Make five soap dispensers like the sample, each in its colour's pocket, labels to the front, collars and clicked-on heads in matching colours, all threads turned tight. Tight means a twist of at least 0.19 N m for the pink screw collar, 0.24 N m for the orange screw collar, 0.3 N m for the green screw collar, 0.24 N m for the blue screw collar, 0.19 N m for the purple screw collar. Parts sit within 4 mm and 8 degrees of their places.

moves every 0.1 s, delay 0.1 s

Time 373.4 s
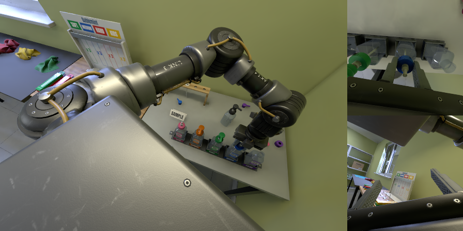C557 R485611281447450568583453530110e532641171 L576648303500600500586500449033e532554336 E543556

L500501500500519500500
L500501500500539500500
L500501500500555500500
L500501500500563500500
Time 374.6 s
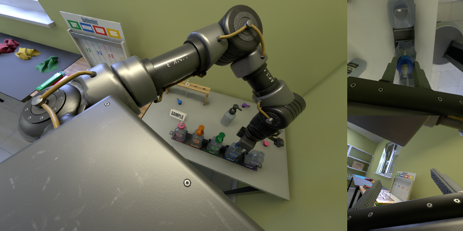C557 R485611281447450568583453529110e532641171 L576648303501600500431500428033e535541331 E543556

L500501501500517500500
L499501500501516500500
L500501500501516500500e501503499
L500501501500516500500e498507504
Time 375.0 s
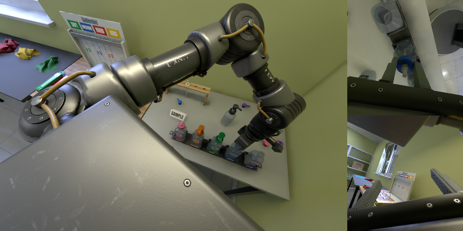C557 R485610281447450568583453529110e532641171 L576648302500600500414500449033e535540330 E543556

L500501501500515500500
L500501501500516500500
L500501501500516500500
L500501501500516501500
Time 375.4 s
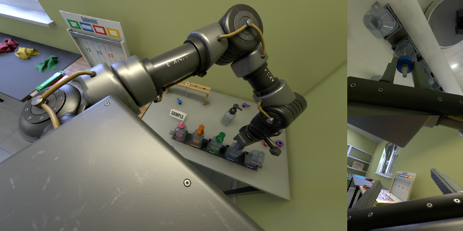C557 R485610281447450568583453529110e532641171 L576647302501600500405500468033e535541331 E543556

L500501501500515500500
L500501501501515500500e500503501
L500501501501516500500
L500501501500516500500e500505501
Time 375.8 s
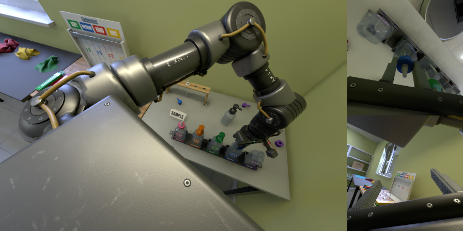C557 R485610281447450568583453529110e532641171 L576647303500600500401500488033e535540330 E543556

L500500500500500500500e500500500
hold
hold
hold
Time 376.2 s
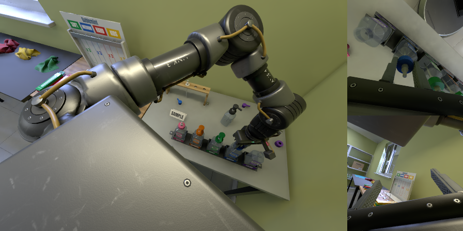C557 R485611281447450568583453530110e532641171 L576648302500600500400500494033e535541330 E543556

hold
L500500500500500500515
hold
hold
hold
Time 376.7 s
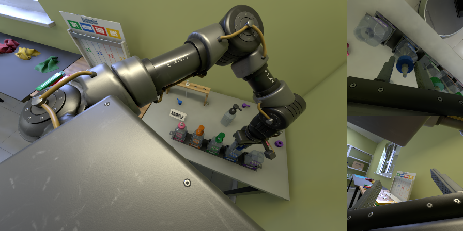C557 R485611281447450568583453530110e532641171 L576648302500600500400500493048e535541330 E543556

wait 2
L500490500
L500478500
L500461501500499500500
L498450503500499501484
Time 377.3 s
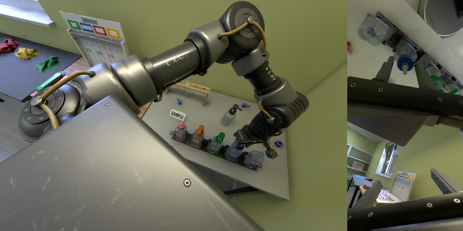C557 R485611281447450568583453530110e532641171 L576644302501600500400501493048e534539331 E543556

L494450510500496500500
L490457519500494500500
L483470531500489500500
L478480542500486501500
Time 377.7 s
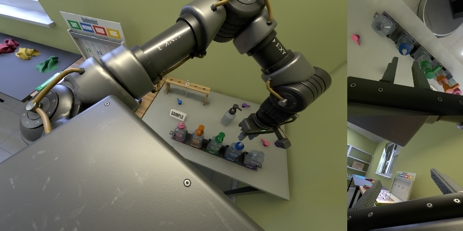C557 R485611281447449568583453529110e532641171 L574627306501600500401501489032e529526334 E543556

L473492552499482501500
L470500560500480500500
L466507565500478500500
L465510566500477500500
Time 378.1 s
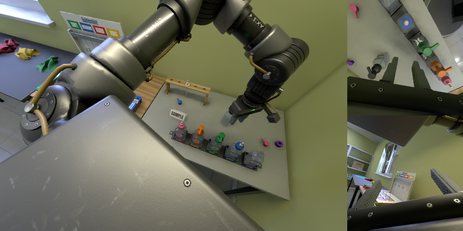C557 R485611281447450568583453530110e532641171 L565622324500600500405500468032e516522347 E543556

L466510565500477500500e457507531
L466510565500477500500e459506526
L466510565500477500500e460507523
L466511565500477500500e461513522
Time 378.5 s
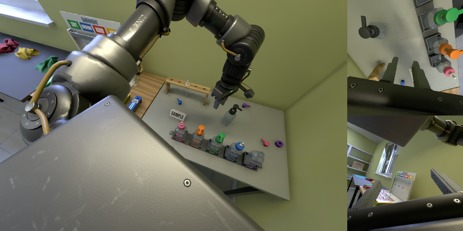C557 R485610281447450568583453530110e532641171 L552625348500600500419500442032e500525359 E543556

L466511565500478500500e462520521
L465511566501478501500e465522518
L466510565501477501500e470519514
L467510564501477500500e475520511
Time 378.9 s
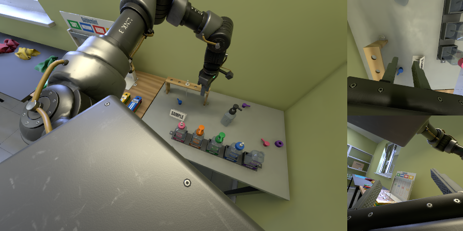C557 R485610281447450568583453530110e532641171 L539630373500600499440500420032e485531367 E543556

L468510562500478500500e479521509
L468510560500479500500
L475508547500484500500
L483505533501489500500
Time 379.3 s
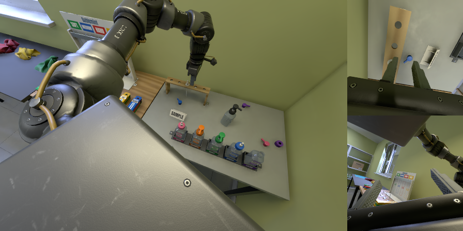C557 R485611281447450568583453530110e532641171 L527634397500600499465499406032e477539371 E543556

L493502516
L498500505501498500500
hold
hold
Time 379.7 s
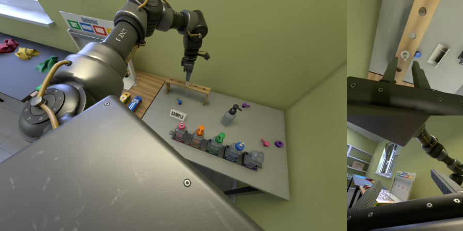C557 R485611281447450568583453530110e532641171 L522635405500600500475500403032e477541371 E543556

hold
L500506500
L500513500
L500522499
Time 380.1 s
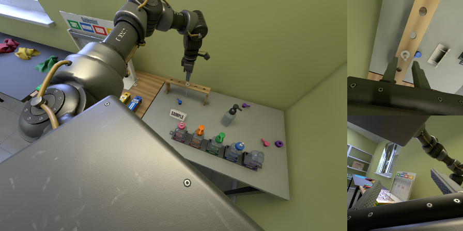C557 R485611281447450568583453530110e532641171 L522635405500600500475500403032e477542371 E543556

L500526500
L499524500
L500516500500500500477
L500507500
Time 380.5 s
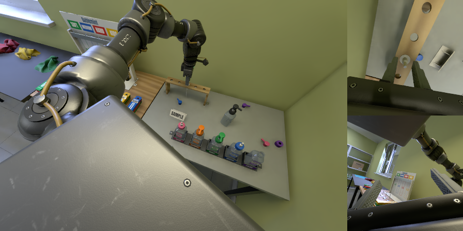C557 R485611281447450568583453530110e532641171 L522644405500600500475500403032e478547371 E543556

hold
hold
hold
hold
L500491500500500500497
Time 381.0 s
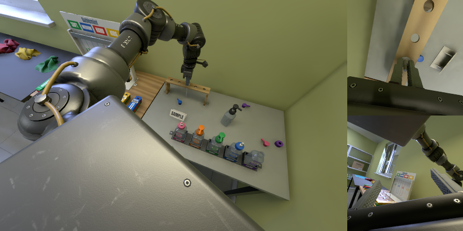C557 R485611281447450568583453530110e532641171 L522646405500600500475500403012e479549371 E543556

L500479500
L500458500
L500442499
L500430499
